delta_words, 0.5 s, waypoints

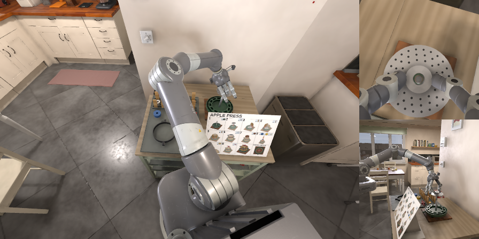R 318 665 742, 49 86 11, 20 1 -98, 33, tips 0 -30 175, 30 94 176, 0 26 177, -30 100 175. Base. Camera 907, 0 81 58, 100 0 0

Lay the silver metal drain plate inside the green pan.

R left 1 down 101 near 1 tipnear 1 close 15t500518494i500500500m500472489r500500500 B500500500
